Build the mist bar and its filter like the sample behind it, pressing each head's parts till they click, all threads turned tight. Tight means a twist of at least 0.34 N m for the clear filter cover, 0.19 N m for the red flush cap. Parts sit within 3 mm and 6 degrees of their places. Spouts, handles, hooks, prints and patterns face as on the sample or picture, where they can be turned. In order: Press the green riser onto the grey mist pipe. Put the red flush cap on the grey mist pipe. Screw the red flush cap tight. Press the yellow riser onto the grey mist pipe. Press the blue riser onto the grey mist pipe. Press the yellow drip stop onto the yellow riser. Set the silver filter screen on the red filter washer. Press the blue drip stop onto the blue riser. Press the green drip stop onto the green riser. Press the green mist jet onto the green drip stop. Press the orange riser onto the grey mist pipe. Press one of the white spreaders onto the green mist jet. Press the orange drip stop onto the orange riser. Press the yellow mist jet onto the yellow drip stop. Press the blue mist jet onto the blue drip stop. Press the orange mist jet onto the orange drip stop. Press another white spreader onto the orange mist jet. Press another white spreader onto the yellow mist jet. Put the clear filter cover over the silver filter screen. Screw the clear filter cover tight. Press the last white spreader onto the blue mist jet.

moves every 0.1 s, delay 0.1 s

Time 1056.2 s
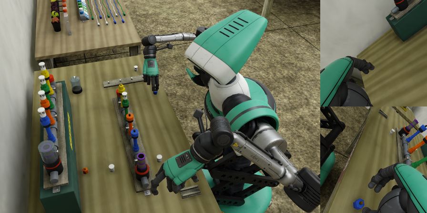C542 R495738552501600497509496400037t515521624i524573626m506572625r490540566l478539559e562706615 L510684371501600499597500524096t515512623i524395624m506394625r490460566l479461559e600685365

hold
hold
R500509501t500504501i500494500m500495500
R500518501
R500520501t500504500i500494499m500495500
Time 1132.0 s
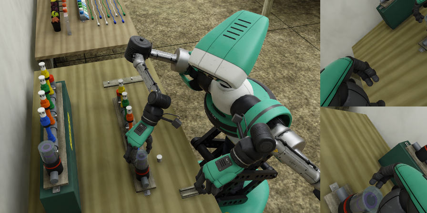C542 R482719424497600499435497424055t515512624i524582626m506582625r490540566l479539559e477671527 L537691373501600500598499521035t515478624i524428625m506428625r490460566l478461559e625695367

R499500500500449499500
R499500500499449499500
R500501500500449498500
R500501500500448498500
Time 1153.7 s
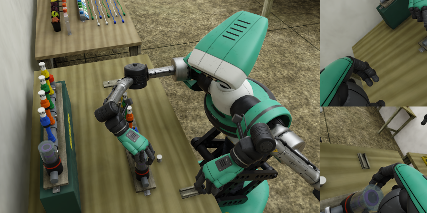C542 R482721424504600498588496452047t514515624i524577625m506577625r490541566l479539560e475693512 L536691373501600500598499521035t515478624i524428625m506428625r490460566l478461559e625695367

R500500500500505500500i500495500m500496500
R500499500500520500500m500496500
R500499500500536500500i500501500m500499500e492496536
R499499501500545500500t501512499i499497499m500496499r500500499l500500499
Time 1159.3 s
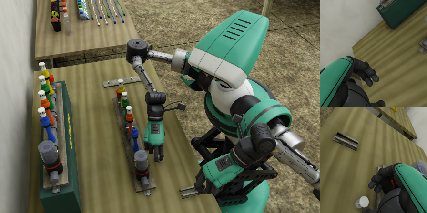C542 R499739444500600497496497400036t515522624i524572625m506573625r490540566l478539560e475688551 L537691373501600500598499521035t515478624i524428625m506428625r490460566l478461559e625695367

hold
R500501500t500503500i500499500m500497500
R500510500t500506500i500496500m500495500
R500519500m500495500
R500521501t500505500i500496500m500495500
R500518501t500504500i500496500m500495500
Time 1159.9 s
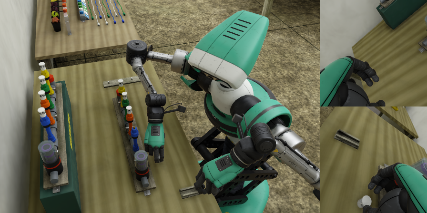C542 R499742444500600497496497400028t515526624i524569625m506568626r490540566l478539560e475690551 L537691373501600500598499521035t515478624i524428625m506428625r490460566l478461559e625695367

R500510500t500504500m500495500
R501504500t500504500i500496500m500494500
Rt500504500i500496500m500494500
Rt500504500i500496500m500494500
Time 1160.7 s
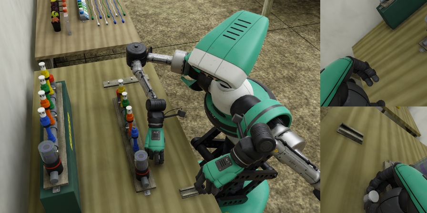C542 R499747444500600497496497400014t515531625i524560625m506560625r490540566l478539560e474692551 L537691373501600500598499521035t515478624i524428625m506428625r490460566l478461559e625695367

Rt500505499i500500499m500498500
Rt501511497i499498499m500496498r500500498l501500498
Rt501513497i499498499m500495498r500500497
Rt501509497m500496498l501500497
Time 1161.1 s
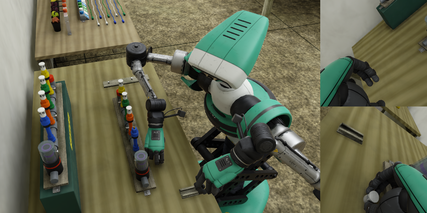C542 R499747444500600497496497400011t515533624i524559625m506559625r490540565l479539559e474692551 L537691373501600500598499521035t515478624i524428625m506428625r490460566l478461559e625695367

R500498500t501510497i499495498m500495498r500500497l501500497
R499491500t501510497i499494498m500494498r500500497
R498481501r500500497l500500498
R496471501r500500497l500500498e502486505
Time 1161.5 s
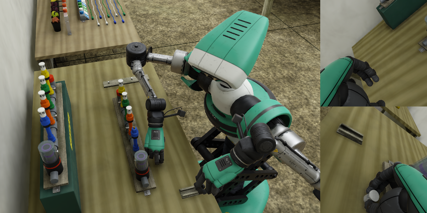C542 R499746444500600497496497400010t515534624i523559625m507559625r490540562l479539556e474692551 L537691373501600500598499521035t515478624i524428625m506428625r490460566l478461559e625695367

R493463502t501511497m499494497l500500498e504481505
R489455503r500501497l500501498e504483507
R486450504e505483506
R482450505501500499500
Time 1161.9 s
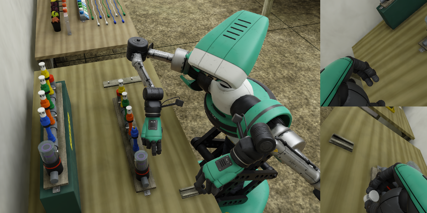C542 R496731445500600497496497400010t515534624i523559625m506559625r490540559l479540554e476685553 L537691373501600500598499521035t515478624i524428625m506428625r490460566l478461559e625695367

R479449505r499501498l500501498
R477454506
R475457507501500500500r500501499
R475465507r500502499l500501499
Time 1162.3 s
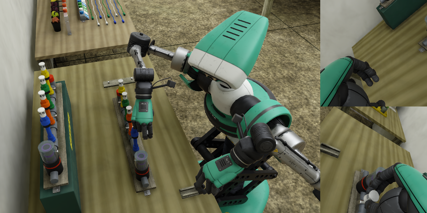C542 R488711447501600498496498400010t515534624i523559625m506558625r490541557l478541552e477680555 L537691373501600500598499521035t515478624i524428625m506428625r490460566l478461559e625695367

R476475506
R480488505e502496501
R485498504
R492501503
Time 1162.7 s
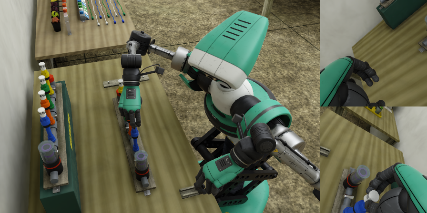C542 R478700450501600499496499400010t515534624i523559625m506558625r490543556l478542551e478678555 L537691373501600500598499521035t515478624i524428625m506428625r490460566l478461559e625695367

R497501501
hold
hold
R500504500499500499500
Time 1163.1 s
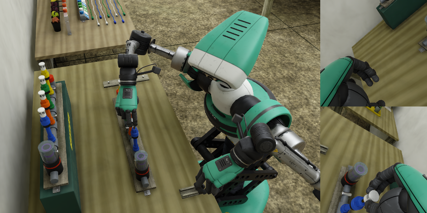C542 R476701451501600499496499400010t515534624i523559625m506558625r490543556l478542551e478678555 L537691373501600500598499521035t515478624i524428625m506428625r490460566l478461559e625695367

R500508501
R500510501499501499500
R500508500
R500507500
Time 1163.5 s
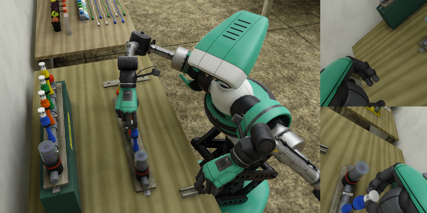C542 R475704451502600497495497400010t515534624i523559625m506558625r490543556l478542551e478680556 L536691373501600500598499521035t515478624i524428625m506428625r490460566l478461559e625695367

R500506500
R500504500
Ri499494498
Rt501513496i499493498m500494498
R500502500t501515495m500493497
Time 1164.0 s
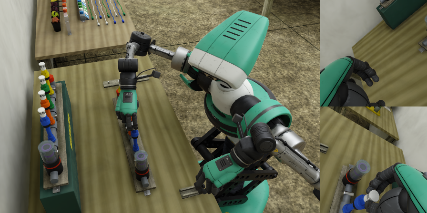C542 R476705451502600497495497400010t515534624i523559625m506558624r490543556l478542551e478681557 L537691373501600500598499521035t515478624i524428625m506428625r490460566l478461559e625695367

R500503500t502519493i498491496m500492496
R500508500t503525490i498488495m500489495
R500513501t503526489m500488494
R500516501
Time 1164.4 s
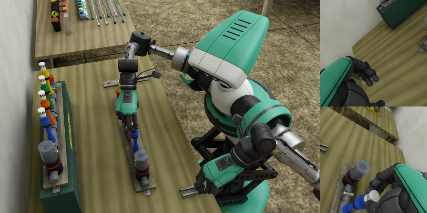C542 R476706451502600497495497400009t515534624i524558624m506558624r490543556l478542551e478681557 L537691373501600500598499521035t515478624i524428625m506428625r490460566l478461559e625695367

R500519500t503526489m499488495
R500519500
hold
hold
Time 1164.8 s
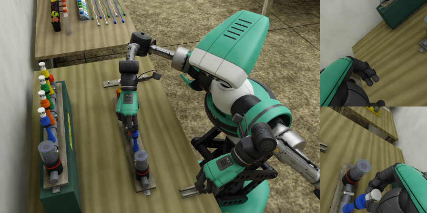C542 R476707451501600495495495400007t515535623i525557624m506557623r490543556l478542551e478682558 L537691373501600500598499521035t515478624i524428625m506428625r490460566l478461559e625695367

R499507500
R499500500
R499497500
R500495500
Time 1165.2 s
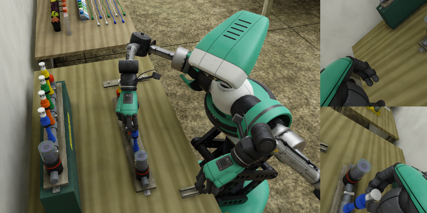C542 R476707451502600497495497400007t514535624i525558624m506557624r490543556l478542551e478682557 L537691373501600500598499521035t515478624i524428625m506428625r490460566l478461559e625695367

R501495500
Rt503518493i497492497m500491496
Rt503517494m500492496
hold
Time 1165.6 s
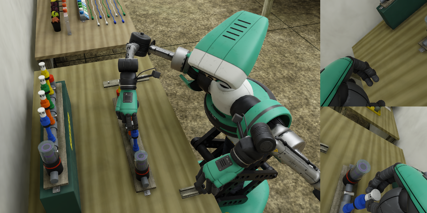C542 R476706451502600497495497400008t514535624i525558624m506558625r490543556l478542551e478681557 L537691373501600500598499521035t515478624i524428625m506428625r490460566l478461559e625695367

R500499500
R500494500e501495500
R500489500e501493499
R501491500
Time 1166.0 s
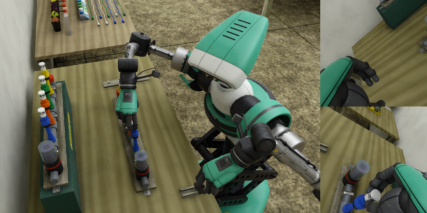C542 R475704451502600497495497400008t515535624i524559625m506558625r490543556l478542551e478680556 L537691373501600500598499521035t515478624i524428625m506428625r490460566l478461559e625695367

hold
hold
hold
Rt501518494i498492498
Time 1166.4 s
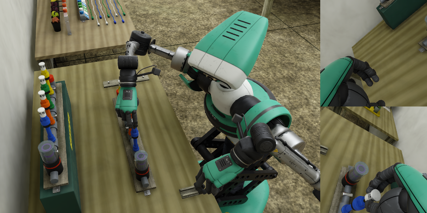C542 R476702451502600497495497400008t515535624i524559625m506558625r490543556l478542551e478679556 L537691373501600500598499521035t515478624i524428625m506428625r490460566l478461559e625695367

R500501500
R499504500500499502500
R499507500500499503500
R500509500500500503500
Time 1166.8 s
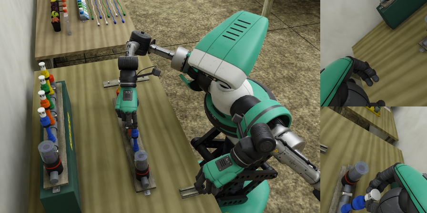C542 R475704451500600497496497400009t515535624i524559625m506558625r490543556l478542551e478680557 L537691373501600500598499521035t515478624i524428625m506428625r490460566l478461559e625695367

R500509500
R500508500
R499508500t501519493i498491496m499490495
R499505500t501518494i499492497
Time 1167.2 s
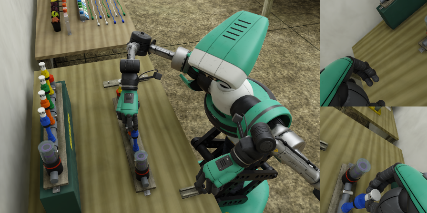C542 R475707451498600497496497400009t515535624i524559625m506558625r490543556l478542551e478681557 L537691373501600500598499521035t515478624i524428625m506428625r490460566l478461559e625695367

Rt501521492i499491496m499490495
Rt502523490i498490496m500489494
Rt503526489i497489496m500488494
R499504500
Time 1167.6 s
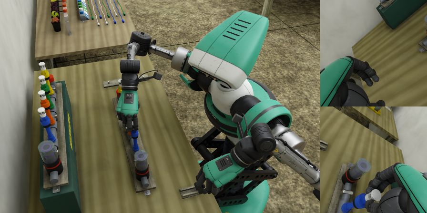C542 R475707451498600497496497400008t514535624i524558624m506558624r490543556l478542551e478681557 L537691373501600500598499521035t515478624i524428625m506428625r490460566l478461559e625695367

R499509500
R499515500t502525489
R499519500
R499522500t504526489i498488496m499489496
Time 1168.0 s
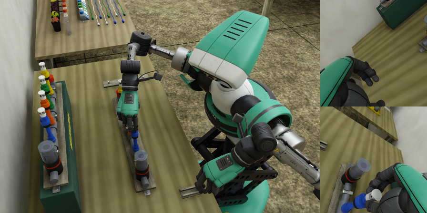C542 R476708451497600495496495400007t514535624i524558625m506557623r490543556l478542551e478682558 L537691373501600499598500521035t515478624i524428625m506428625r490460566l478461559e625695367

hold
R498521500
hold
hold
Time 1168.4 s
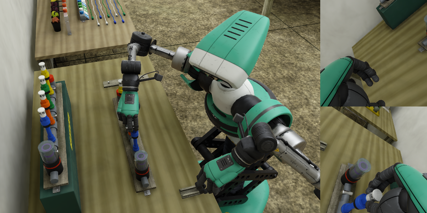C542 R476708450497600495496495400007t514535624i524557624m506556622r490543556l478542551e478682558 L537691373501600500598500521035t515478624i524428625m506428625r490460566l478461559e625695367

R498511500
R498503500
R498498500e501494500
R499496500e501495499
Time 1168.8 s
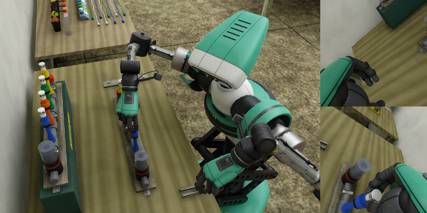C542 R475707451498600497496497400007t514535624i524558625m506557624r490543556l478542551e478682557 L537691373501600500598499521035t515478624i524428625m506428625r490460566l478461559e625695367

R500496500e501496500
R500497500e500500500
Re500500500
Rt502522491i497489495
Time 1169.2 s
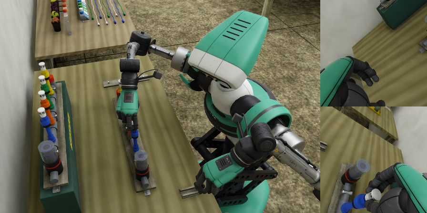C542 R475706451498600497496497400007t515536624i525558625m506557625r490543556l478542551e478680557 L537691373501600500598499521035t515478624i524428625m506428625r490460566l478461559e625695367

R499499500t501517494i497491497m500492496
R500495500
R500491500i498491497
R501492500
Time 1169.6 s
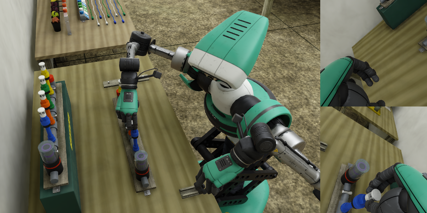C542 R475704451498600497496497400008t515535624i524559625m506557624r490543556l478542551e478680557 L537691373501600500598499521035t515478624i524428625m506428625r490460566l478461559e625695367

hold
hold
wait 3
R499501500
hold
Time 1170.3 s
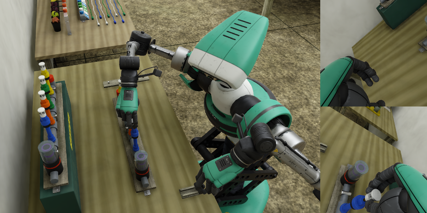C542 R475703451498600497496497400008t515535624i524558625m506557624r490543556l478542551e478680556 L537691373501600500598499521035t515478624i524428625m506428625r490460566l478461559e625695367

hold
hold
R501503500499500499500
R501506500499500498500
R500508500
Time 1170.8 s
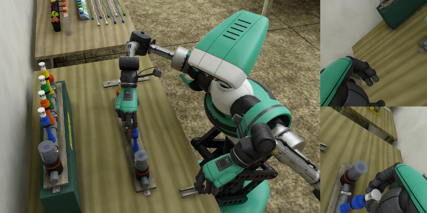C542 R475704451499600497496497400008t515535624i524558625m506557624r490543556l478542551e478680557 L537691373501600500598499521035t515478624i524428625m506428625r490460566l478461559e625695367

R500508500
R500508500
R500507500t501519493m500491495
R500505500t500518494i498492497m500492496
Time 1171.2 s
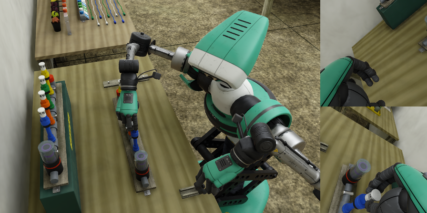C542 R475707451500600496496496400008t515535624i524558625m506557624r490543556l478542551e478682557 L537691373501600500598499521035t515478624i524428625m506428625r490460566l478461559e625695367

Rt501521492i498491496m500491495
Rt501523491i498490496m499490495
Rt502526489i498489496m499488495
Rt501520492i498492497m499491496
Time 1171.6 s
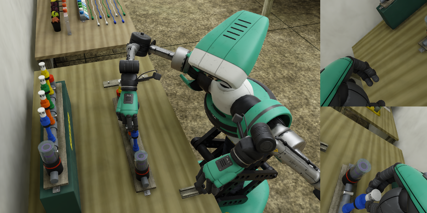C542 R476707451500600496495496400008t514535624i524558625m506557623r490543556l478542551e478682558 L537691373501600500598499521035t515478624i524428625m506428625r490460566l478461559e625695367

R500502500t501507498i499497499m500497499
R500501500t500499500i500501500m501501500
R500500500t500498500i500501500m501501500
Rt500498500i500502500m501502500
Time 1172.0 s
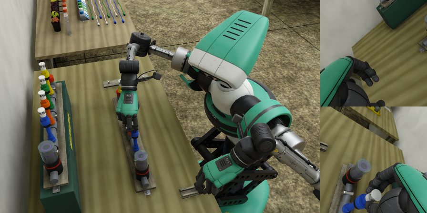C542 R476707451500600496496496400010t514533624i524559625m506558624r490543556l478542551e478682557 L537691373501600500598499521035t515478624i524428625m506428625r490460566l478461559e625695367

R500501500t500498500i500503500m500502500
Rt500494500i500506500m500507500r500499501l500499501
Rt501492500i499510500m500512501r500499502l501497503
R500499500i499508500m500509501r500498506l501498505
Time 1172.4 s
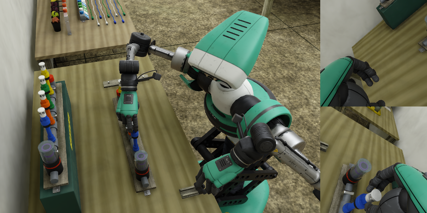C542 R476707451500600496496496400019t514529624i524563625m506562624r490542556l478542551e478682557 L537691373501600500598499521035t515478624i524428625m506428625r490460566l478461559e625695367

R500496499m500505501r500499505l500499503
R500492498501500500500m500501501l500501504
R501482499r500498503l500499504e500489495
R501475501r500498503l501499504e502488496
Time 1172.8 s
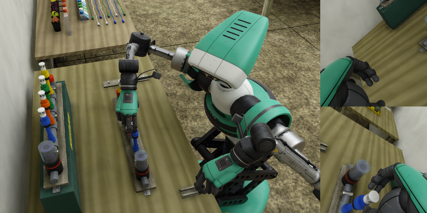C542 R476704450500600497496497400031t515524624i523570625m506570625r490541562l478540557e478680556 L536691373501600500598499521035t515478624i524428625m506428625r490460566l478461559e625695367

R501480501r500499503e502491498
hold
Rr500501501
Rr500501501
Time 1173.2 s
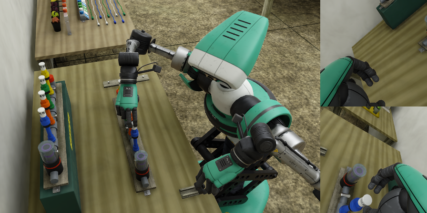C542 R476699450500600497495497400031t515524624i523570625m506570625r490539565l479539559e478678555 L537691373501600500598499521035t515478624i524428625m506428625r490460566l478461559e625695367

Rt500502501i500499501m500497500r500501501
Rt500504501i500497501m500495500
R500500500t500504500i500496500m500495500
Rt500506500i500494500m500495500
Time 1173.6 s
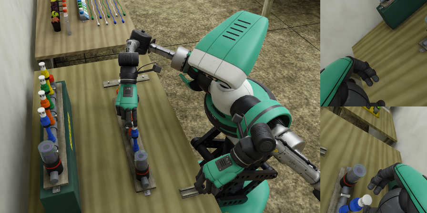C542 R476699450500600497495497400027t515526625i523568626m506566625r490540566l479539559e478678555 L537691373501600500598499521035t515478624i524428625m506428625r490460566l478461559e625695367

Rt500506500i500494500m500495500
Rt500505500i500495500m500495500
Rt500505500i500494500m500495500
Rt500505500i500494500m500495500
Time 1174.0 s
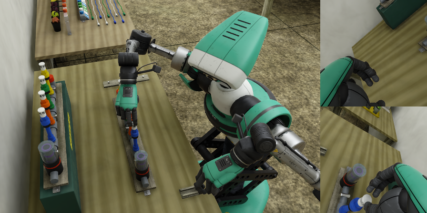C542 R476699450500600497495497400014t515532625i523562626m506561625r490540566l479539559e478678555 L537691373501600500598499521035t515478624i524428625m506428625r490460566l478461559e625695367

Rt500505500i500494500m500495500
Rt500505500i500494500m500495500
Rt500506500i500494500m500495500
Rt500506500i500495500m500495500
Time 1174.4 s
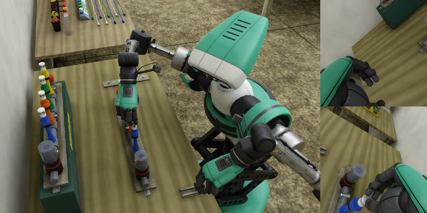C542 R476699450500600497495497400002t515538625i524555626m506555626r490540566l479539559e478678555 L537691373501600500598499521035t515478624i524428625m506428625r490460566l478461559e625695367

Rt500505499i500496499m500497499
Rt501513495i498492497m500493497r500500498l500500499
Rt502518492i498491496m499491495r500500497l500500497
Rt502515494i498493497m499493496l501500497
Rt501505499i499497499m500497499r500500497l501501497
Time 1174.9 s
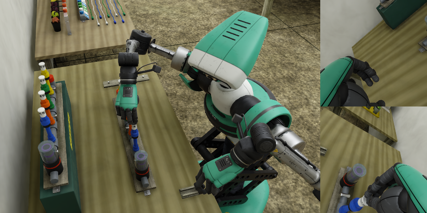C542 R476699450500600497495497400000t515544624i524550625m506550625r490540564l479539558e478678555 L537691373501600500598499521035t515478624i524428625m506428625r490460566l478461559e625695367

Rt500502500i499498500m500498500r500500497l501501498
Rt500502499m500499500l500500498
R500501500i500498499r500501498l500501499
R500504500t500502499i500499499m500499499r500501500l500500501
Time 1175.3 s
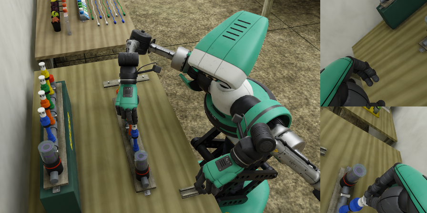C542 R476699450500600497495497400000t515542624i524550626m506550625r490540561l479540555e478678555 L537691373501600500598499521035t515478624i524428625m506428625r490460566l478461559e625695367

R500510501t501504499i500499499r500501501
R500515501t501509497i498496498m500496498
R499520500t502519492i497491496m499491495
R498524499t503528487i496486494m499487493r499501498l500501498
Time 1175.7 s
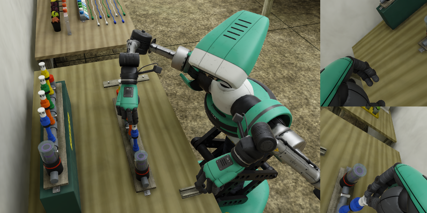C542 R476700451499600496495496400000t515543624i524550625m506550624r491541561l479540556e478678556 L537691373501600499598500521035t515478624i524428625m506428625r490460566l478461559e625695367

R498524499r499500497
R498522499t503525488
R498516500t503521489i495492496r500501497l500501498
R498508501l500501498
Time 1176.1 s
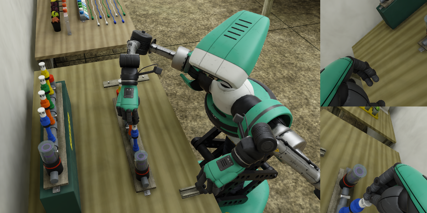C542 R476700450500600495495495400000t515550622i525545623m504546623r490541559l478541554e478679556 L537691373501600500598499521035t515478624i524428625m506428625r490460566l478461559e625695367

R498502501
R498496501i497492496r500501498l500500498
R498495501
R500496500
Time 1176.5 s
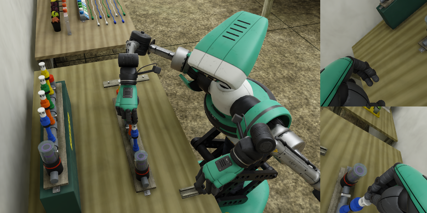C542 R475700450500600497495497400000t515551621i523547624m504547623r490543556l478542551e478679555 L536691373501600500598499521035t515478624i524428625m506428625r490460566l478461559e625695367

hold
hold
Rt503518490
Rt502508495i498498498m501498497r500499502l501499501
Rt500488501i501512502m501511501r500498506l501498505
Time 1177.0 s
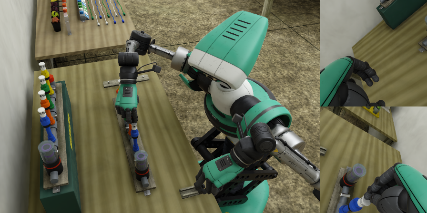C542 R476699450500600497495497400000t515551621i524547624m504547623r490543556l478541551e478678555 L537691373501600500598499521035t515478624i524428625m506428625r490460566l478461559e625695367

Rt499474502i502518502m500519502r500499507l501498508
Rt498472503i503519503m500518503r500498508
Ri503515502m500518504r500499505
Rt499490501i500508500m501508501r500499503l500500502
